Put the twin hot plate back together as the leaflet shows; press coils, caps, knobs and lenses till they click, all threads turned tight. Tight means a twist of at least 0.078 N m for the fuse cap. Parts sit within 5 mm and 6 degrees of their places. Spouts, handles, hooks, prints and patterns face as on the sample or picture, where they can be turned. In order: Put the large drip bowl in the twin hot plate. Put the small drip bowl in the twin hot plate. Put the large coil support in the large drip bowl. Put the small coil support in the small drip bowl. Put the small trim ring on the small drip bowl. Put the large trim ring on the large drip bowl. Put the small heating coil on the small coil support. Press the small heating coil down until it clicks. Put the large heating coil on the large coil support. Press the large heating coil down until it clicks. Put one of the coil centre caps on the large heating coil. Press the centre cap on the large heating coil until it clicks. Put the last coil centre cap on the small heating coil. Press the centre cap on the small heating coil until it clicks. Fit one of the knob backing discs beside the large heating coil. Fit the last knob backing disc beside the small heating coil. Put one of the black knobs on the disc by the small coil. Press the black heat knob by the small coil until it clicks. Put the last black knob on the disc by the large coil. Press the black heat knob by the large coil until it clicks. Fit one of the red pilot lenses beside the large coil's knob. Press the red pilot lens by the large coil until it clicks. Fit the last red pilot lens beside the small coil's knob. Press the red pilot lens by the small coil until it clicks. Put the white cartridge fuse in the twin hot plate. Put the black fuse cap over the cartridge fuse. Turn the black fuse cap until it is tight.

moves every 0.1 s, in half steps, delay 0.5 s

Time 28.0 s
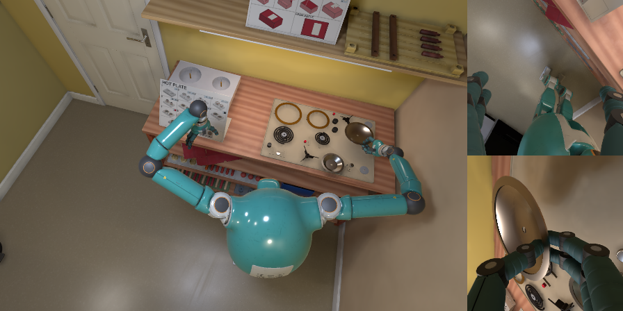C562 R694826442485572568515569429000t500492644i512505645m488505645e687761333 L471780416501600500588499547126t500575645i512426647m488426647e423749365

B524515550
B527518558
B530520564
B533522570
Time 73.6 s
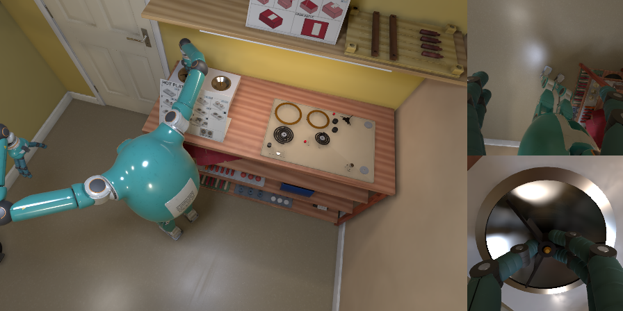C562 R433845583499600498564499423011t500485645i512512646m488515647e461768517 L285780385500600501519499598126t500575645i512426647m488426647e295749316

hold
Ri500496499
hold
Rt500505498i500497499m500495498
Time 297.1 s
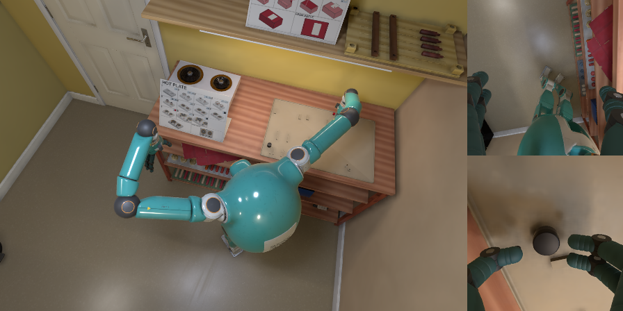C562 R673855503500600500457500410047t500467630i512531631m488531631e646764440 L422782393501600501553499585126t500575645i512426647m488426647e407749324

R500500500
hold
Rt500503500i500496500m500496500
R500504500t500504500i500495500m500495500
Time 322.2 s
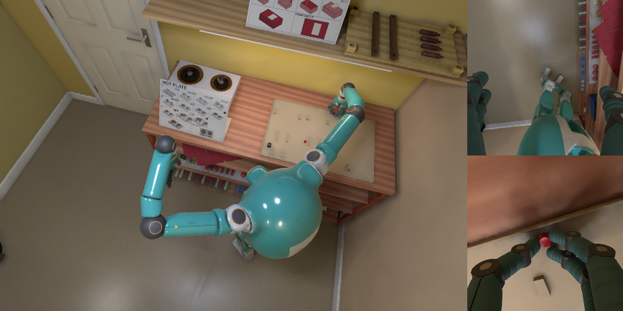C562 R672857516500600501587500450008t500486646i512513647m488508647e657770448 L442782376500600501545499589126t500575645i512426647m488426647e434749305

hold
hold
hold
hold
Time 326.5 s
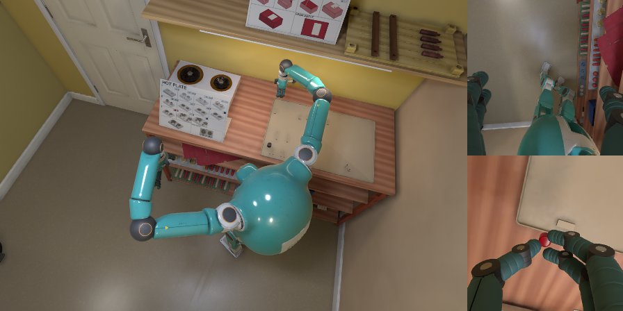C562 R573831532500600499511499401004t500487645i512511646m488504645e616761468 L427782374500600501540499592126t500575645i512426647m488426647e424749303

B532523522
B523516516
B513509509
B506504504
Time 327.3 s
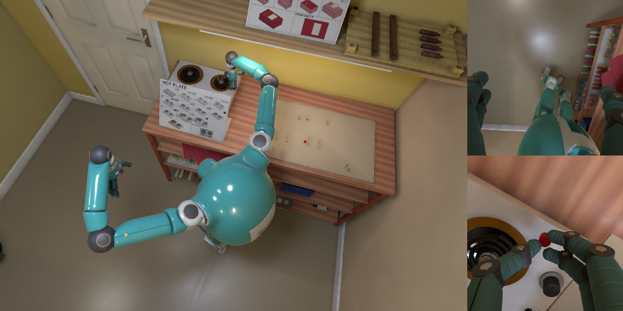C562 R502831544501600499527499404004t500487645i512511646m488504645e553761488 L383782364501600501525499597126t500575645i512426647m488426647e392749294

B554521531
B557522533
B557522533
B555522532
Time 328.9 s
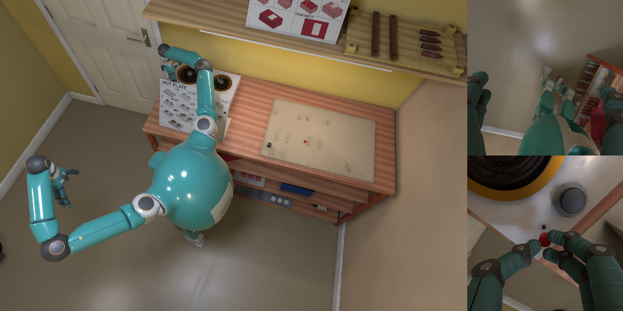C562 R410831555501600500547499412004t500487645i512511646m488504645e468761511 L332782354500600501503499600126t500575645i512426647m488426647e354749286

hold
hold
R498514501
R497526502
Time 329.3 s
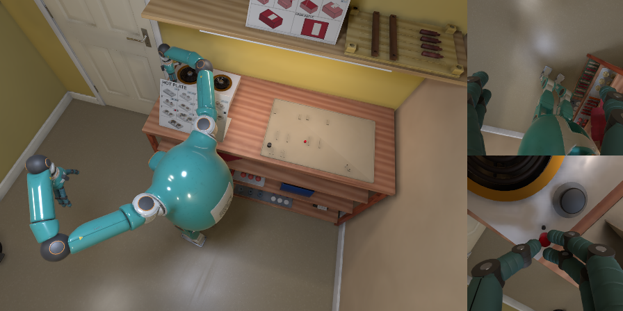C562 R409831555501600500547499412004t500487645i512511646m488504645e469761511 L332782354500600501503499600126t500575645i512426647m488426647e354749286

R496534500
R497534499
R498528501
R500518500
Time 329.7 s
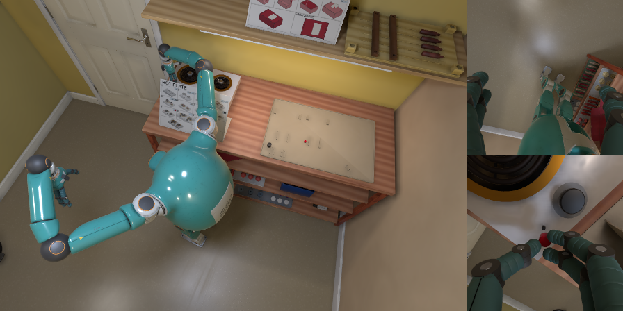C562 R409831555501600500547499412004t500487645i512511646m488504645e469761511 L332782354500600501503499600126t500575645i512426647m488426647e354749286

R500508500
hold
hold
hold
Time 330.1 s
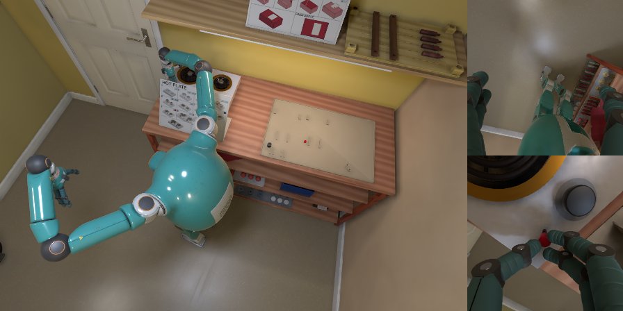C562 R408838555501600499547499412004t500487645i512511646m488504645e467764512 L332782354500600501503499600126t500575645i512426647m488426647e354749286

R500502500512500505500
R502502499519500510500
R503500498514500508500
R502500499
hold
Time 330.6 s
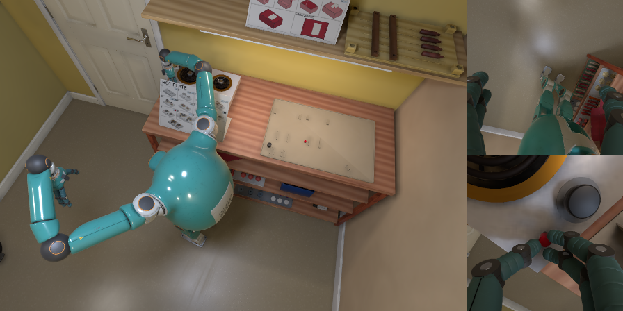C562 R408840555501600500547499412004t500487645i512511646m488504645e467765512 L332782354500600501503499600126t500575645i512426647m488426647e354749286

hold
R500500500501500497500
R498502501504500491500
R497508499504500491500
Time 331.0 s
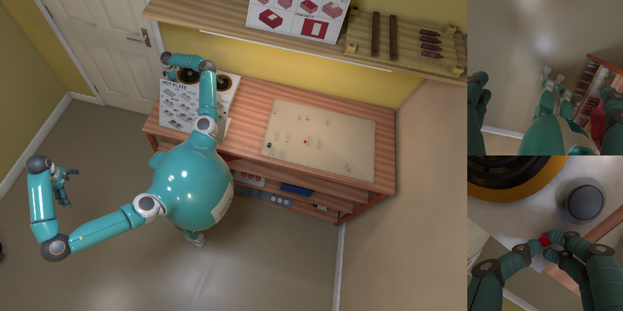C562 R409840555496600509546510412004t500487645i512511646m488504645e473763512 L332782354500600501503499600126t500575645i512426647m488426647e354749286

R497510499501500495500
R500512500t500506498m500499500
R502498499
Rt500508497i500494498m500498499
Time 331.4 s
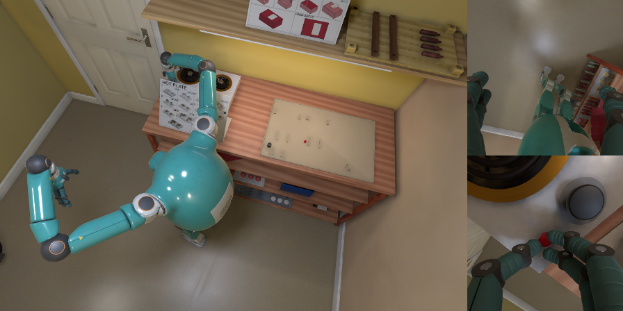C562 R409840555498600510547510412004t500487645i512511646m488504645e472763512 L332782354500600501503499600126t500575645i512426647m488426647e354749286

hold
R499500503
hold
Rt500503499i500497499m500501500
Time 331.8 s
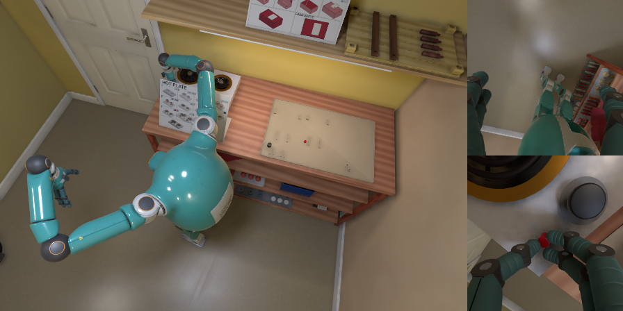C562 R408841555501599511547509412004t500486646i512510646m488504645e470763512 L332782354500600501503499600126t500575645i512426647m488426647e354749286

R499502498504500500500t500501500i500498500m500502501
R496502498514500496500
R495504496514500496500
R500500500500500500500
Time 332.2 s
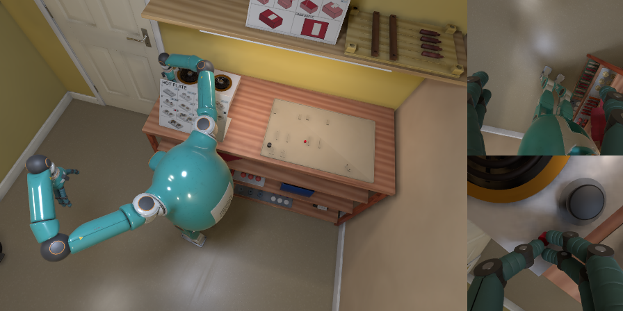C562 R408841555501599511547509412000t500491644i512508645m488503644e470763512 L332782354500600501503499600126t500575645i512426647m488426647e354749286

hold
hold
Rt500501500i500498500m500499500
hold
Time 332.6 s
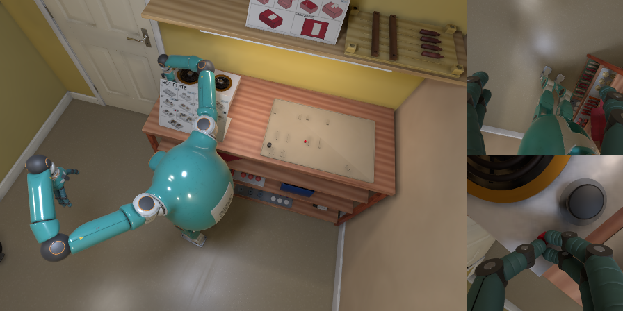C562 R408841555503598517547514413000t500492644i512508645m488504645e470762511 L332782354500600501503499600126t500575645i512426647m488426647e354749286

hold
R501502497507500489500
R499502494515500482500t500499500
R497500495513500486500t500501500m500499500
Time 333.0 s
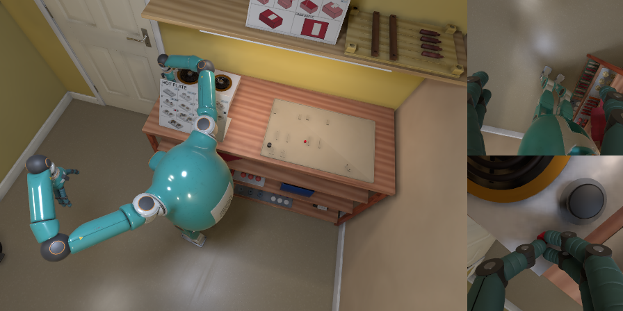C562 R408840555502599515547512413000t500492644i512507645m488504645e470762511 L332782354500600501503499600126t500575645i512426647m488426647e354749286

Rt500500501m500500501
hold
Rt500501500i500499500m500499500
R500500500499500498500
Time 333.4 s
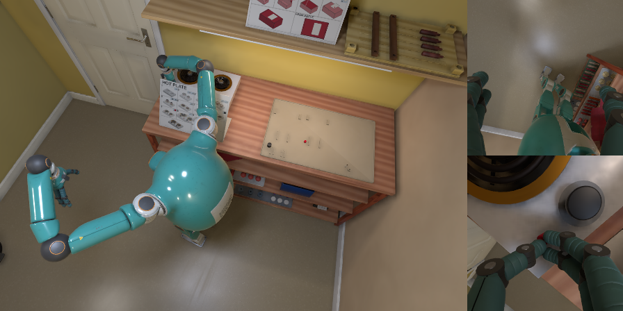C562 R409841554507598519548513413000t500493644i512506646m488504645e469762511 L332782354500600501503499600126t500575645i512426647m488426647e354749286

R500500500494500490500
R501500497487500482500t500501499i500499500m500498499
R499502498489500485500t500502499i500498499
Rt500503499i500497499m500497499
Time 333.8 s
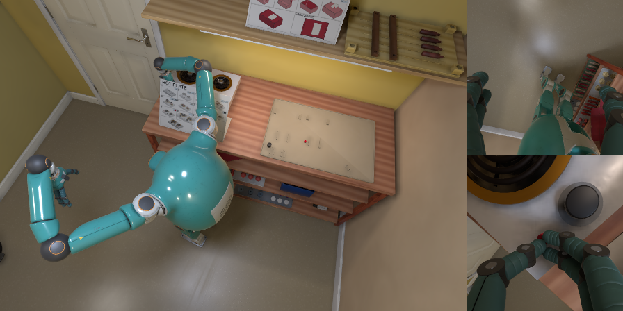C562 R408840554512597523548515414000t500492645i512505646m488504646e467761511 L332782354500600501503499600126t500575645i512426647m488426647e354749286

R502502499t500504499i500497499m500497499
Ri500497499m500496499
Rt500505498i500497499
Ri500497499
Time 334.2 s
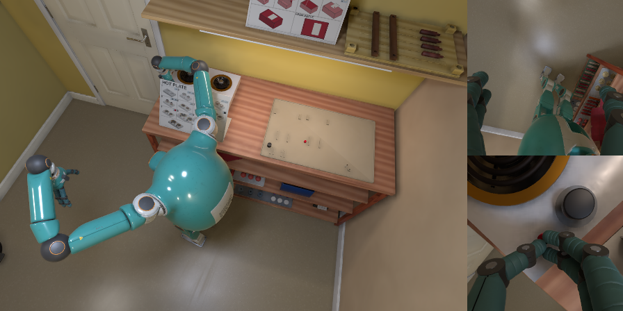C562 R409840554520597517549506413000t500493644i512505646m488503646e462763511 L332782354500600501503499600126t500575645i512426647m488426647e354749286

R500500500m500496498
hold
Ri500497499
hold
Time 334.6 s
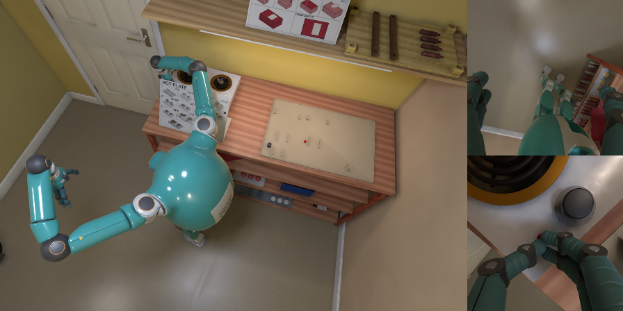C562 R409840554521596517549504413000t500493644i512503645m488502646e460763511 L332782354500600501503499600126t500575645i512426647m488426647e354749286

hold
R501494502496500505500i500498499m500497499
R502488503491502512500t500499500i500503500m500503500
R502484511486502520500t500492501i500511501m500511501
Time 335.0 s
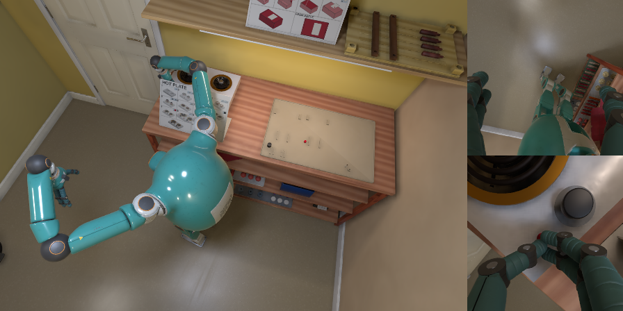C562 R409840554521596517549504413000t500494644i512503645m488502646e460763511 L332782354500600501503499600126t500575645i512426647m488426647e354749286

R503488517482502524500t500488501i500514501m500515501
R504494514483502522500t500489501i500512501
R502498508487502517500
R501500502493502511500
hold
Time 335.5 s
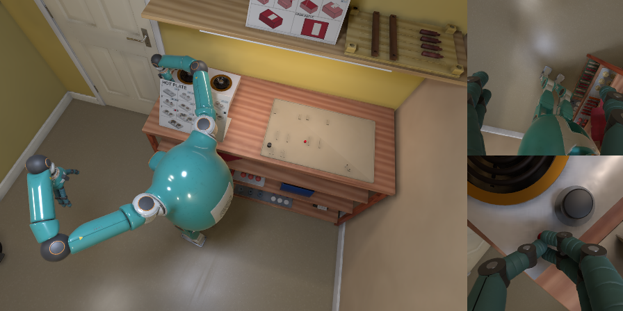C562 R409839554517598513549504413000t500494644i512503645m488502646e462763511 L332782354500600501503499600126t500575645i512426647m488426647e354749286

hold
hold
hold
R497500502
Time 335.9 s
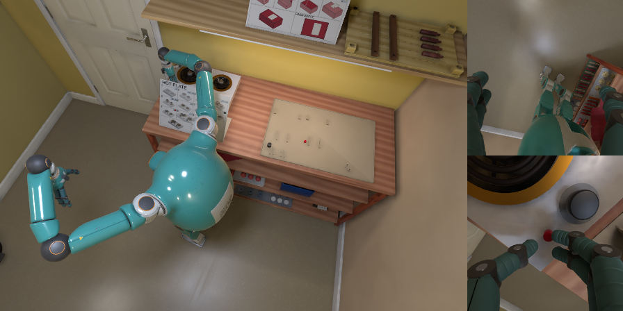C562 R409837556502600501547500412017t500482645i512516646m488516647e467764512 L332782354500600501503499600126t500575645i512426647m488426647e354749286

R491500505
R489500504
R489500504
R489500504
R491500505
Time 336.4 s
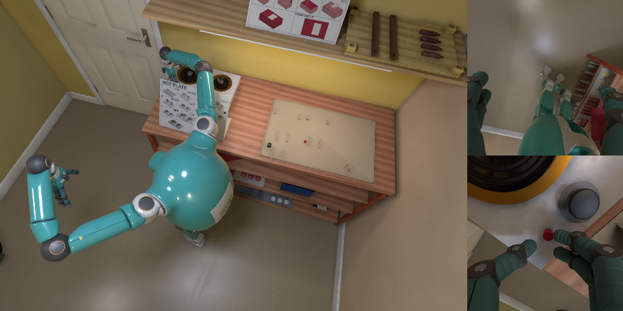C562 R409837556500600500546500411019t500481645i512517647m488517647e468764512 L332782354500600501503499600126t500575645i512426647m488426647e354749286

R495504503
R498510501
R498512501
R501512502
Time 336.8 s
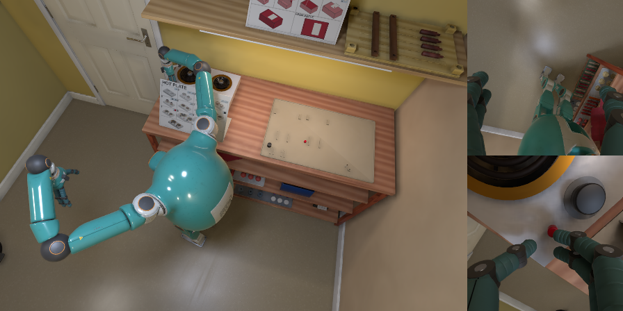C562 R407837557500600500546500411019t500481645i512517647m488517647e465765512 L332782354500600501503499600126t500575645i512426647m488426647e354749286

R500510500
R500510500
R500514500
R500516500
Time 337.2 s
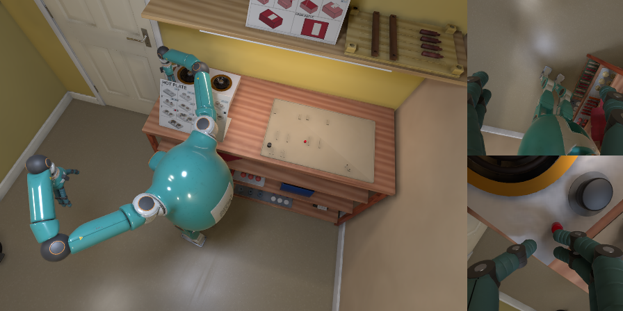C562 R405838558500600500546500411019t500481645i512517647m488517647e463766512 L332782354500600501503499600126t500575645i512426647m488426647e354749286

R501520502i500502502
R499524503i500503503
R499526503i500504503
R499532503i500505504
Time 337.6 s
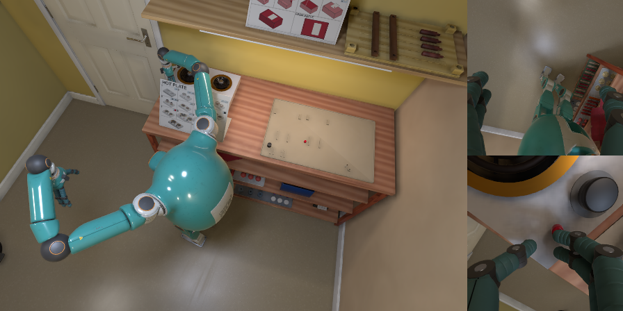C562 R405840558500600500546500411019t500481645i512517646m488517647e463767512 L332782354500600501503499600126t500575645i512426647m488426647e354749286

R499534505
Ri500507506
R499532505i500507507
Ri500508508
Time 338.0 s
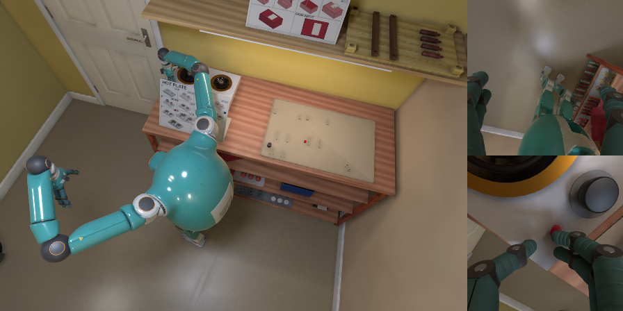C562 R405841558500600500546500411018t500481645i512515644m488517647e463767512 L332782353500600501503499600126t500575645i512426647m488426647e354749286

Ri500509508
R497530506t500496500i500514509m500504500
R497520506i500516509
R498506504t500497500i500518508
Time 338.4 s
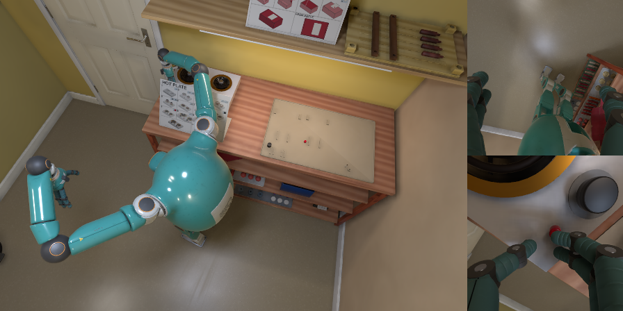C562 R406841557500600500546500411018t500481645i512515642m488517647e462768512 L332782353500600501503499600126t500575645i512426647m488426647e354749286

R497486495i500518507
R494470482i500518505
R493470467i500512502
R490482459i500495497
R491496464i500490496
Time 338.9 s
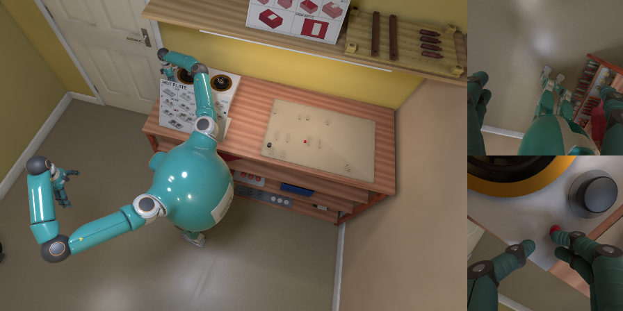C562 R405840558501600500546500411022t500479645i512515645m488520647e462768512 L332782353500600501503499600126t500575645i512426647m488426647e354749286

R492502475i500490496
R495504487
hold
hold
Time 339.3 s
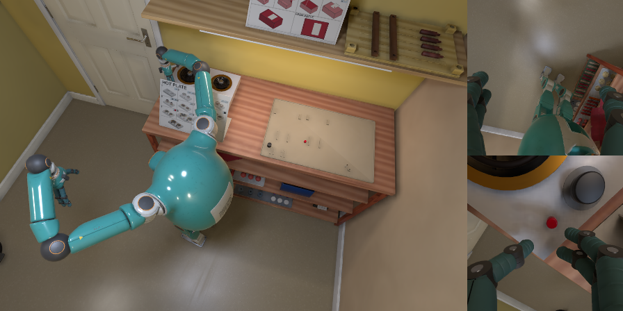C562 R404836554500600500546500411032t500478645i512532651m488521647e465764512 L332782354500600501503499600126t500575645i512426647m488426647e354749286

R502502499
hold
B499500499
B494497491
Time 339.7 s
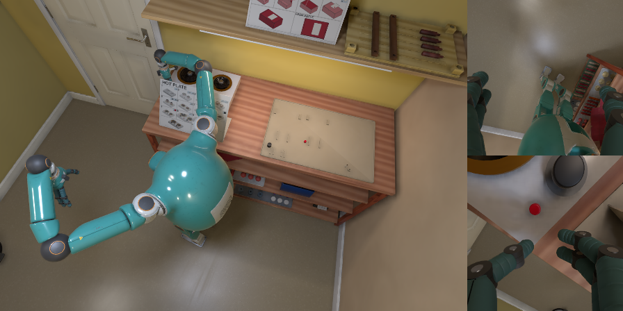C562 R403835548500600501546501411027t500478645i512523647m488521647e467763511 L332782354500600501503499600126t500575645i512426647m488426647e354749286

B484493476
B472489459
B462486445
B456484437
B454483434
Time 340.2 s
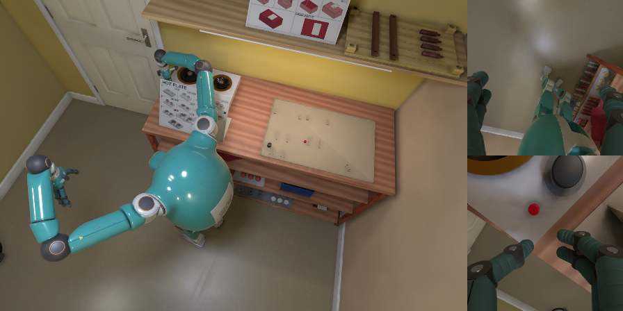C562 R404835548500600500546500411027t500478645i512522647m488521647e468763511 L332782354500600501504499600126t500575645i512426647m488426647e354749286

B456484437
B461486444
B470489457
B482493473
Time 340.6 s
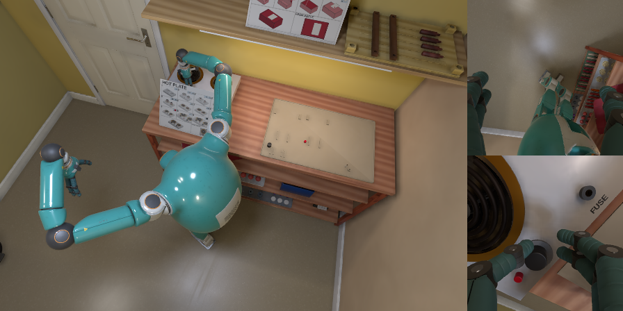C562 R441835551500600500534500406027t500478645i512522647m488521647e493763507 L344782368500600501517499599126t500575645i512426647m488426647e356749296

B493497488
B496496490
B490489479
B482481464
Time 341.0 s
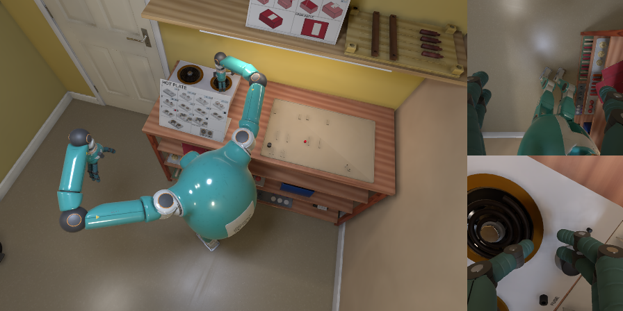C562 R492835545499600500516501401027t500478645i512522647m488521647e537763492 L363781383500600501534499594126t500575645i512426647m488426647e362749311

B474475451
B469471443
B467469439
B468470440
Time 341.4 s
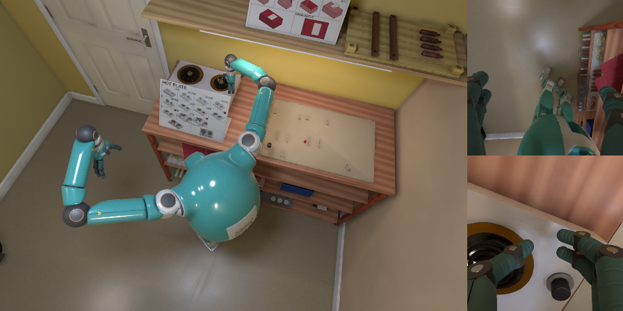C562 R503835543500600500512500401027t500478645i512522647m488521647e550763486 L367782387501600501539499592126t500575645i512426647m488426647e364749315

B470473444
B474476452
B480481463
B488489477
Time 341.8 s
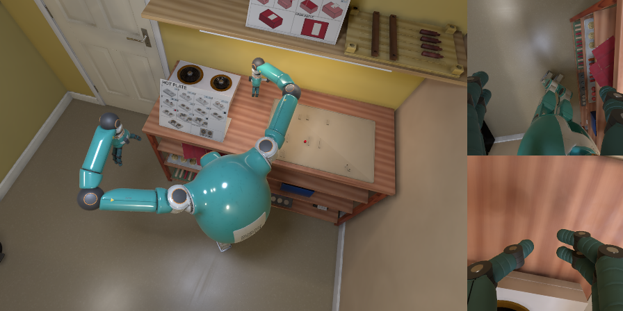C562 R547835536500600500496500400027t500478645i512522647m488521647e579763475 L388782403500600501552499585126t500575645i512426647m488426647e372749331

B496496491
hold
hold
hold
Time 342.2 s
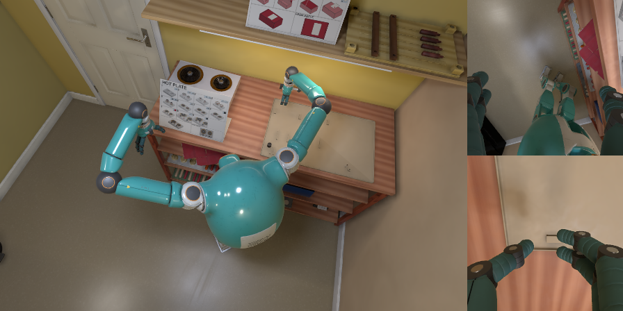C562 R590835522500600501480501402027t500478645i512522647m488521647e613763455 L412782415500600500565499576126t500575645i512426647m488426647e385749347

hold
hold
hold
hold
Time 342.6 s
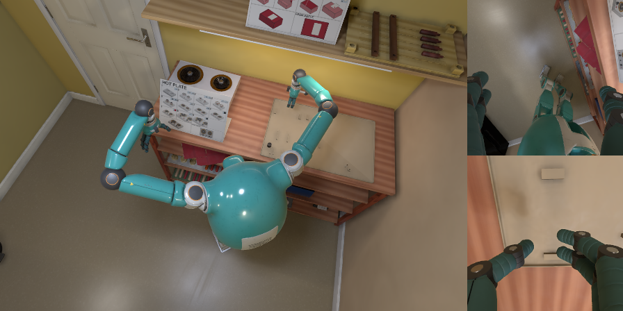C562 R596835519500600500478500402027t500478645i512522647m488521647e621763449 L415782417501600500567499574126t500575645i512426647m488426647e389749351

hold
hold
R511484476500502500500
R519472452498506499500
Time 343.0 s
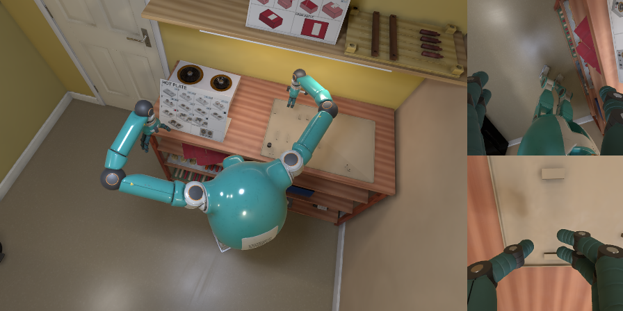C562 R596835519500600500478500403027t500478645i512522647m488521647e621763449 L416782417501600501567499574126t500575645i512426647m488426647e389749351

R526478431500510500500
R532494416500512500500
R538500403499516502500
R541500396499520502500
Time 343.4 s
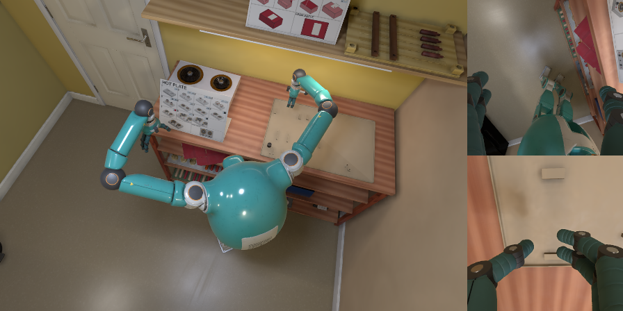C562 R596835518500600500478500403027t500478645i512522647m488521647e621763449 L416782417501600500567499574126t500575645i512426647m488426647e389749351

R541502389497520501500
R541502389498520499500
R539510395498518499500
R535520406499514502500
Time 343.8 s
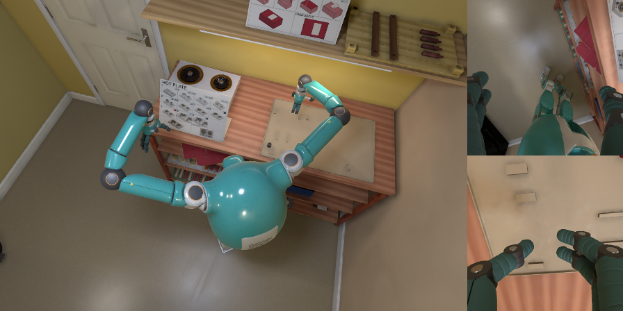C562 R603831502500600501470501405027t500478645i512522647m488521647e632759437 L416782417501600500567499574126t500575645i512426647m488426647e389749351

R526536431499510502500e521506435
R518548455e510508465
R507546479
R503538492
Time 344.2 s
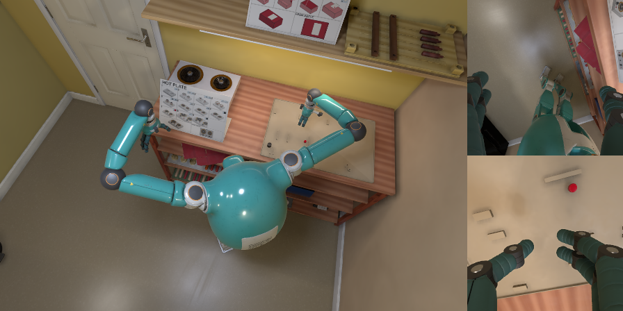C562 R612831479500600501456501410027t500478645i512522647m488521647e645758416 L416782417501600500567499574126t500575645i512426647m488426647e389749351

R500520500
hold
hold
R500500500
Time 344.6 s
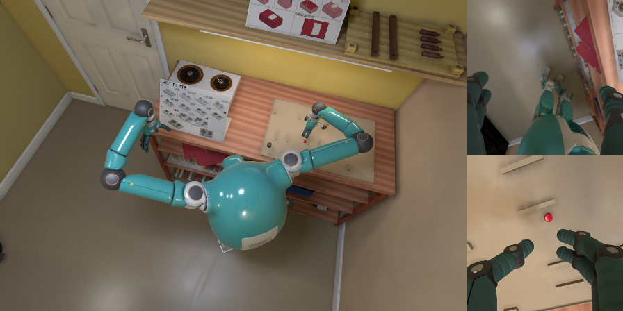C562 R617840465500600501451500413027t500478645i512522647m488521647e650758402 L416782417501600500567499574126t500575645i512426647m488426647e389749351

R500502500
R501516496
R504530495
R505542493
R504548495
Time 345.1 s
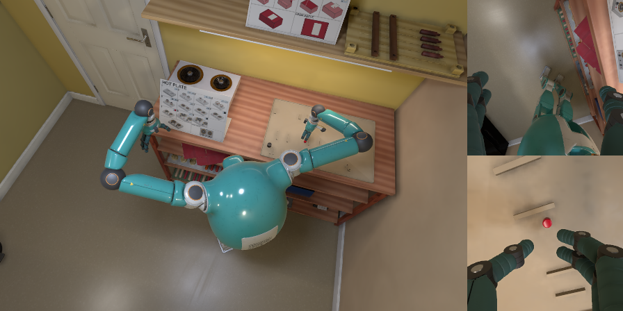C562 R617843465500600500451500413027t500478645i512522647m488521647e650759403 L416782417501600501567499574126t500575645i512426647m488426647e389749351

R501542496
R501528498
R501518498
R500512500
